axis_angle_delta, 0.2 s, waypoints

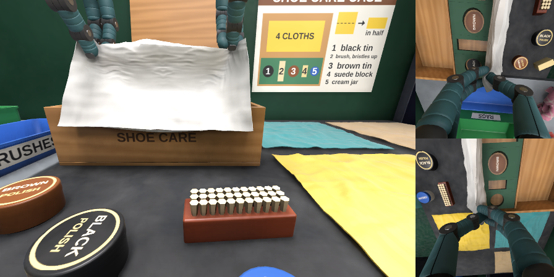R 441 -32 179, 3 0 -100, 100 0 3, 0, tips 0 -5 141, 12 -5 144, -12 6 144. L 445 158 170, 4 -1 -100, -100 -1 -4, 0, tips 0 10 143, 12 0 145, -12 -2 142. Base. Head 0 17. Camera 181 0 120, 96 0 -29, 0 -100 0

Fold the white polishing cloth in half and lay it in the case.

right position: 1.6 0.6 -0.6; rotation: 0.01 -1.00 0.01 1.0; thumb: 0.0 2.1 -1.3; index: 0.0 -1.7 -1.2; middle: 0.0 -1.9 -1.0
left position: 1.6 0.8 -0.5; rotation: 0.32 -0.95 -0.06 0.9; thumb: 0.0 -2.3 -1.3; index: 0.0 2.4 -1.4; middle: 0.0 1.3 -0.7
base: 0.0 0.0 0.0
head: 0.1 -0.1
